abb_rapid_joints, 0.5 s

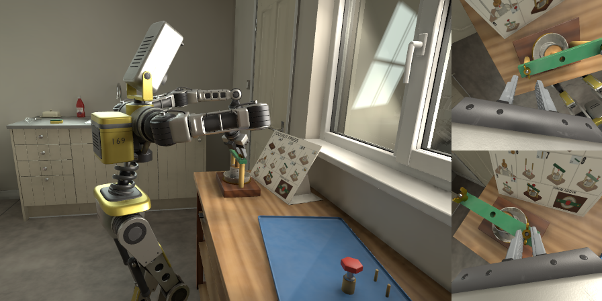R joints 102 35 -105 116 61 -65 -106, 491 -72 203, 56 16 -81, 28 -96 0, 17. L joints 103 12 -98 49 103 -94 -20, 579 111 260, 0 0 -100, -83 -55 0, 36. Torso joints 425. Base. Camera -328 -1094 546, 56 79 -24, 82 -57 3
T_ROB_R: MoveAbsJ [102.1,35.3,-105.0,115.9,60.7,-65.1,-106.3], vmax, fine, tool0;
T_ROB_R: g_MoveTo 17.2;
T_ROB_L: MoveAbsJ [103.1,12.3,-98.4,49.2,103.4,-94.5,-20.1], vmax, fine, tool0;
T_ROB_L: g_MoveTo 36.4;
Set_torso [425.1];
Set_base [0.0,0.0,0.0];

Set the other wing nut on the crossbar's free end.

T_ROB_R: MoveAbsJ [102.2,35.4,-105.4,115.9,60.6,-64.4,-106.0], vmax, fine, tool0;
T_ROB_R: g_MoveTo 49.8;
T_ROB_L: MoveAbsJ [103.3,15.1,-97.8,52.0,102.9,-94.8,-25.6], vmax, fine, tool0;
Set_base [0.0,0.1,0.0];
